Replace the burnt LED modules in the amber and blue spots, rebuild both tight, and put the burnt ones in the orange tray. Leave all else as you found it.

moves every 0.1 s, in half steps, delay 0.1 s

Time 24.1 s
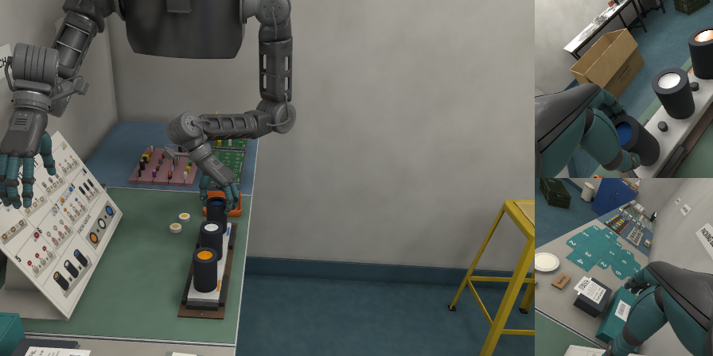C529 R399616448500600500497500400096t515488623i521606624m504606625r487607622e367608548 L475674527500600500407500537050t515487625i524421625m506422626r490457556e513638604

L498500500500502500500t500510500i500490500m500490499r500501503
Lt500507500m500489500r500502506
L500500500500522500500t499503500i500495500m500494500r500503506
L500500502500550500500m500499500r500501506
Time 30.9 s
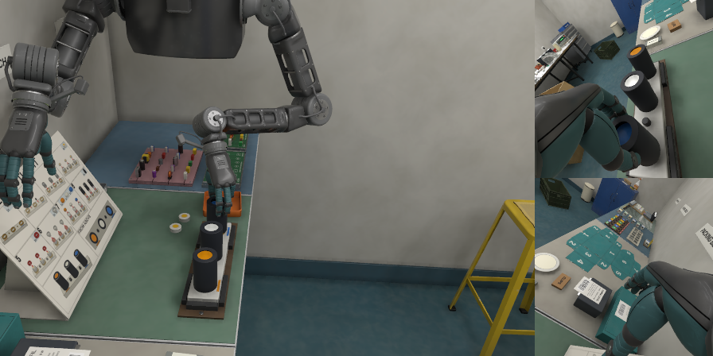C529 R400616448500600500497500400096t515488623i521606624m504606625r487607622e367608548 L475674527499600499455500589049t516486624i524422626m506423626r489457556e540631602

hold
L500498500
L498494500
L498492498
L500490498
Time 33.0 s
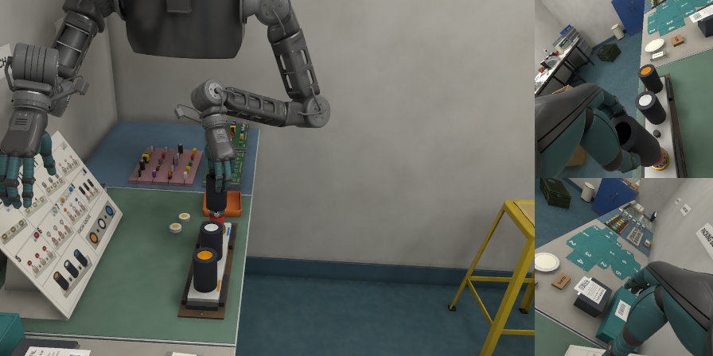C529 R399616448500600500497500400096t515488623i521606624m504606625r487607622e367608548 L475654527500600500456500590049t515487624i524423625m506423626r489457556e538631598

L466486497500510500500
L444496496500518500500
L424502493500524500500
L410508493500528500500
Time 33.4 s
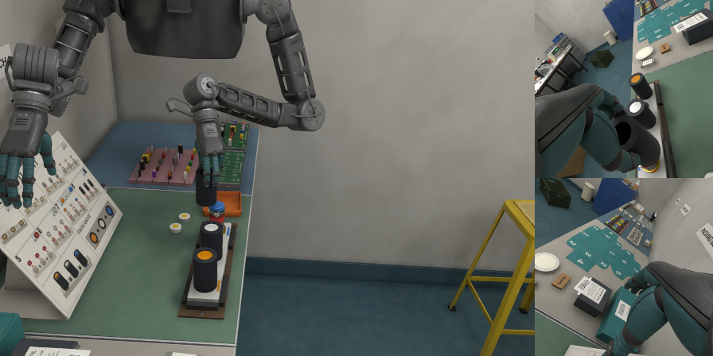C529 R400616448500600500497500400096t515488623i521606624m504606625r487607622e367608548 L464652526500600500467500594049t515487624i524423625m506423626r489457556e531633592

L404520492500530500500e451506466
L402534492500530500500e455504468
L404548492500530500500
L408556492500530502500
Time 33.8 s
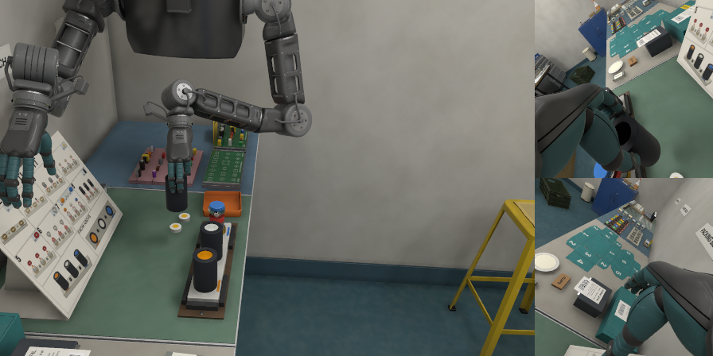C529 R400616448500600500497500400096t515488623i521606624m504606625r487607622e367608548 L446657524500600500485500599049t515487624i524423625m506423626r489457556e524634587

L422560495500526502500
L440562496500518502500
L466562497500510502500
L486560497e500500500
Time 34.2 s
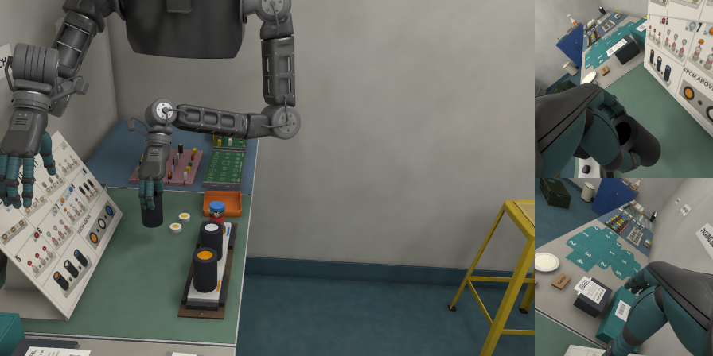C529 R399616448500600500497500400096t515488623i521606624m504606625r487607622e367608548 L431671523500600500502500600049t515487624i524423625m506423626r489457556e515635585

L498554500500502500500
L500546500
L500534500
L500522500
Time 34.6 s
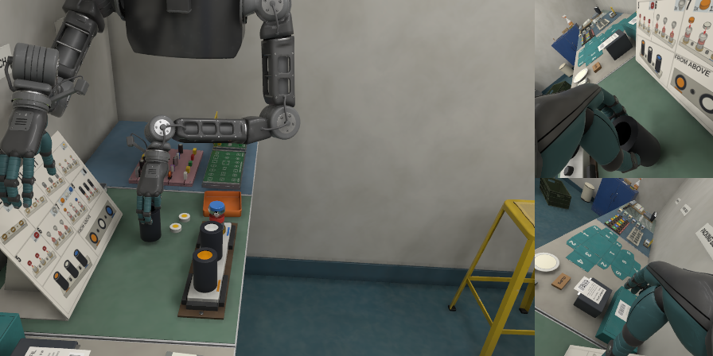C529 R399616448500600500497500400096t515488623i521606624m504606625r487607622e367608548 L430681523500600500503500600049t515487624i524423625m506423626r489457556e515635585

L500512500t500482498m501509497
L500506500
hold
hold
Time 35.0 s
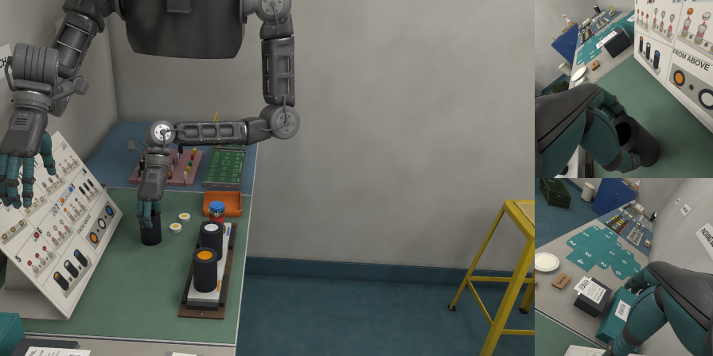C529 R399616448500600500497500400096t515488623i521606624m504606625r487607622e367608548 L430683523500600500503500600049t515487624i524423625m507423625r489457556e515635585

Lt501485498i499506499m500506498
Lt500495500i500502500m500502500
Lt500501500i500499500m500499500
Lt500503500i500497500m500497500
Lt500505500i500495500m500495500
Lt501510500i499488500m500488500r500502504
L500494500t501506500i500491500m500491500r501503506
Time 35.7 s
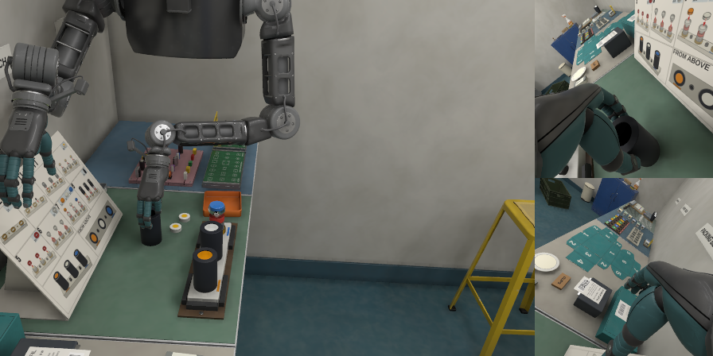C529 R399616448500600500497500400096t515488623i521606624m504606625r487607622e367608548 L430683523500600500503500600056t514491624i524420625m507420625r489457556e515635585

L500484500t500497500i500499500m500499500r501502508
L502462500t500494500i500504500m500504500
L508440500500502500500r500500504
L526422503500512500500
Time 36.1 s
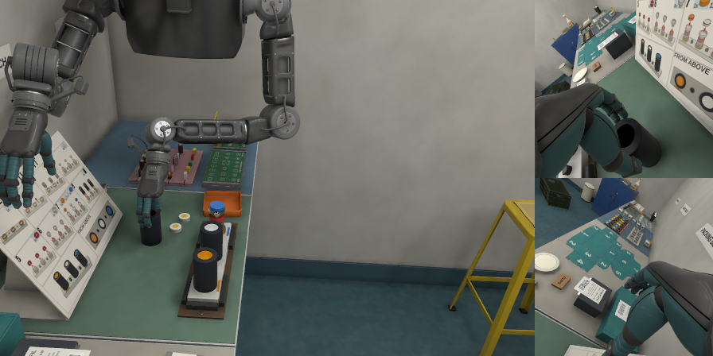C529 R399616448500600500497500400096t515488623i521606624m504606625r487607622e367608548 L431677523500600500503500600062t515492625i524415625m507415625r490460564e516635585

L550416504500520500500e563486484
L578430505500530500500e601474488
L598450508500538500500
L608474510500544500500
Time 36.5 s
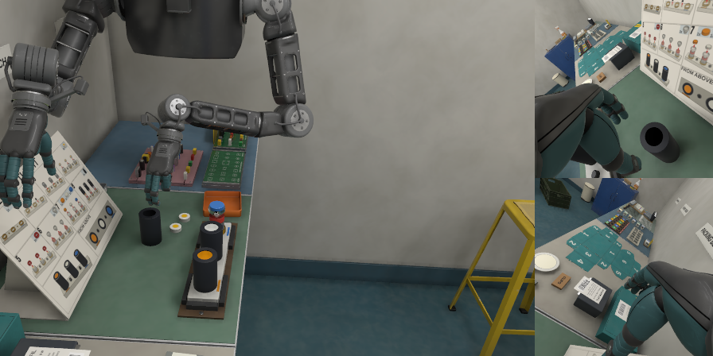C529 R399616448500600500497500400096t515488623i521606624m504606625r487607622e367608548 L443662524500600500520500598060t515491625i524416625m507416625r490460566e535630583

L610492512500544500500
L606498510500542500500
L598500508500538500500
L576500505502530500500
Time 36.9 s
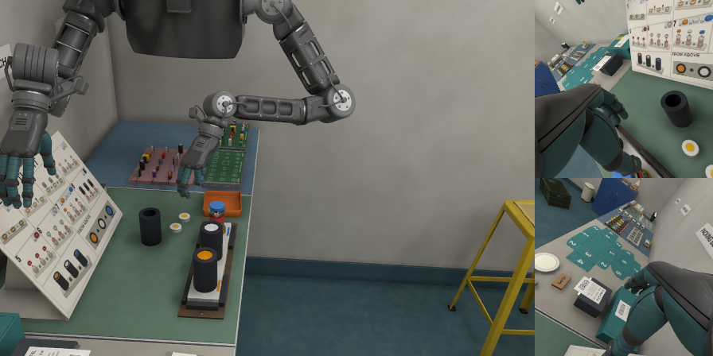C529 R400616448500600500497500400096t515488623i521606624m504606625r487607622e367608548 L465659526500600499549501587060t515491625i524416625m507416625r490460566e563613588

L548500504502520500500
L522500501
L506502500500502500500
hold
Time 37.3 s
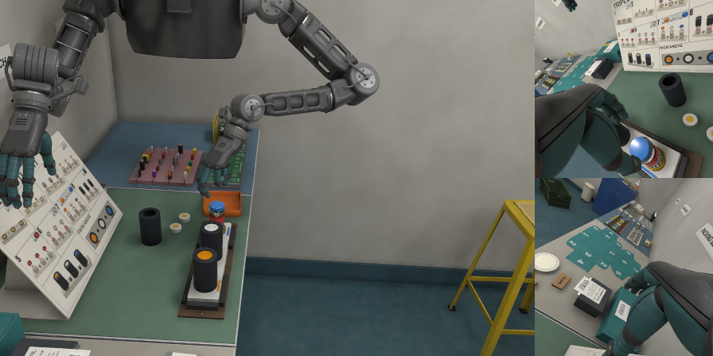C529 R400616448500600500497500400096t515488623i521606624m504606625r487607622e367608548 L474659527500600500560500580060t515491625i524416625m507416625r490460566e570605589

hold
L502504500
L504510500
L504526500
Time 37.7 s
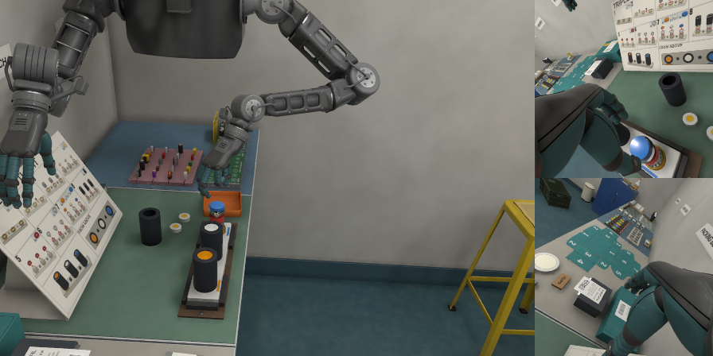C529 R399616448500600500497500400096t515488623i521606624m504606625r487607622e367608548 L474660527500600500560500580060t515491625i524416625m507416625r490460566e570605589

L502542498
L500556500
L500562500e490514506
L500562502
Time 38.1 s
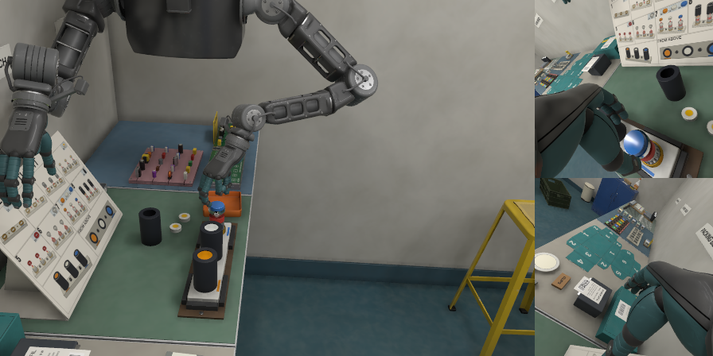C529 R399616448500600500497500400096t515488623i521606624m504606625r487607622e367608548 L475670527500600500560500580060t515491625i524416625m507416625r490460566e568608591

L500554498t500496500i500505500m500505500
L500540500
L500526500t500496500i500505500m500505500
L500514500t500496500i500505500m500505500
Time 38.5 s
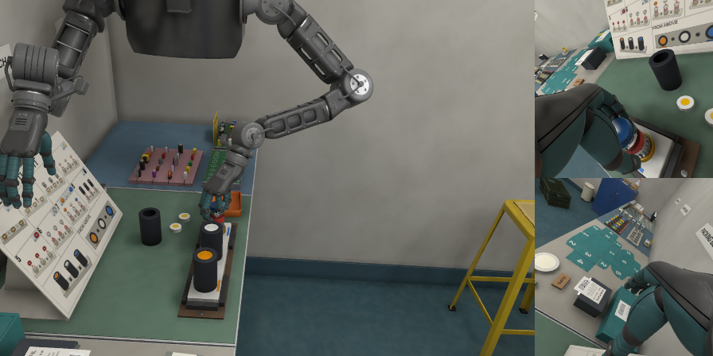C529 R399616448500600500497500400096t515488623i521606624m504606625r487607622e367608548 L475680527500600500560500580053t515488625i524420625m507420625r490460566e566611592

L500508500t500496500i500505500m500505500
Lt500496500i500505500m500505500
Lt500496500i500505500m500505500
Lt500496500i500505500m500505500
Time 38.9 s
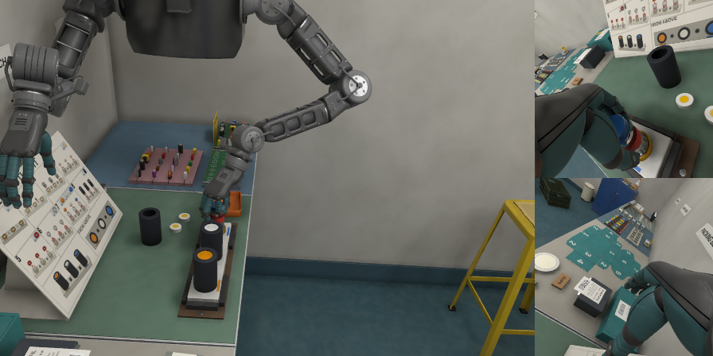C529 R399616448500600500497500400096t515488623i521606624m504606625r487607622e367608548 L475681527500600500560500580042t515483625i524426625m507426625r490460566e565611592

Lt500495500i500505500m500505500
Lt500495500i500505500m500506500
Lt500497499i500502499m500502499
Lt500491498i499504499m499503498r500499499
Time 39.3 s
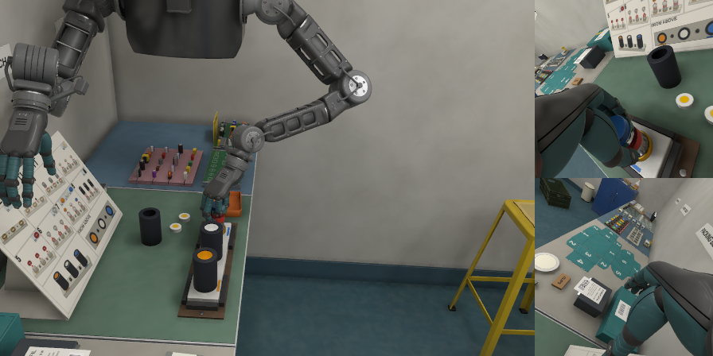C529 R399616448500600500497500400096t515488623i521606624m504606625r487607622e367608548 L475681527500600500560500580036t515481625i524431626m507430626r490460566e565611592

Lt501485497i499506498m499505497r500500497
Lt501485497m500506498r500500497
Lt501485497i499508498m500507498r500500497
Lr500500497
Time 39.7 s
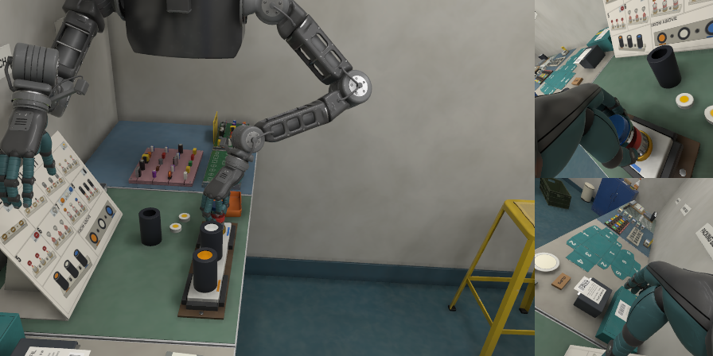C529 R399616448500600500497500400096t515488623i521606624m504606625r487607622e367608548 L475681527500600500560500580034t515479624i524430625m506430625r490460562e565611592

Lr500500497
Lr500500497
hold
Lr500499498
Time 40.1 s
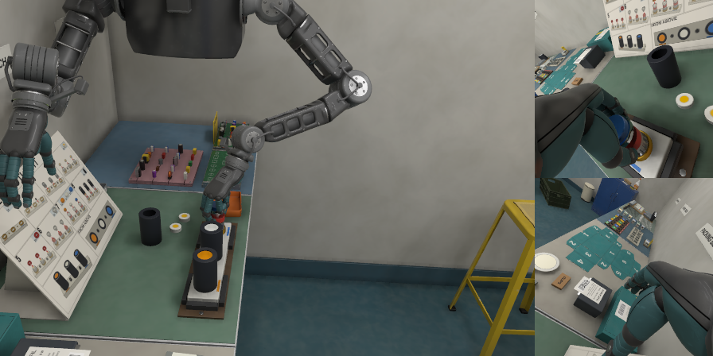C529 R399616448500600500497500400096t515488623i521606624m504606625r487607622e367608548 L475681527500600500560500580034t515479624i524430625m506431625r490459558e565611592

hold
L500496500
L500490500r500499499
L500480500
L498462498
